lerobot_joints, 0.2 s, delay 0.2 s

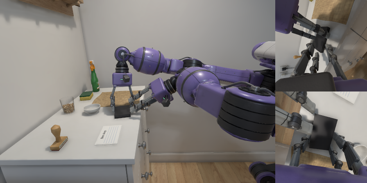R joints 145 37 -57 18 -102 103 -87, 877 -122 24, 8 15 -98, 98 18 10, 72. L joints 144 50 -81 104 -138 80 -150, 804 -79 41, 86 -9 -49, -46 -54 -71, 31. Torso joints 95. Camera 717 604 318, 10 -95 -29, -99 -8 -8
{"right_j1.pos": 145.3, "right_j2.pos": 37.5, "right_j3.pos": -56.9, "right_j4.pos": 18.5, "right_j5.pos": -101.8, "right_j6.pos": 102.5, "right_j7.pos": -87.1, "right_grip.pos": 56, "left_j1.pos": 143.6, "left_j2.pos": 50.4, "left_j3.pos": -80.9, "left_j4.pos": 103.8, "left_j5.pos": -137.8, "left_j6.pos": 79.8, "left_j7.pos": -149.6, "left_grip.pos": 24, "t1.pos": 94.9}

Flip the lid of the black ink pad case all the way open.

{"right_j1.pos": 141.7, "right_j2.pos": 43.1, "right_j3.pos": -55.3, "right_j4.pos": 32.3, "right_j5.pos": -100.1, "right_j6.pos": 104.3, "right_j7.pos": -79.9, "right_grip.pos": 45, "left_j1.pos": 143.3, "left_j2.pos": 50.4, "left_j3.pos": -81.1, "left_j4.pos": 103.2, "left_j5.pos": -138.2, "left_j6.pos": 79.5, "left_j7.pos": -149.5, "left_grip.pos": 24, "t1.pos": 94.9}
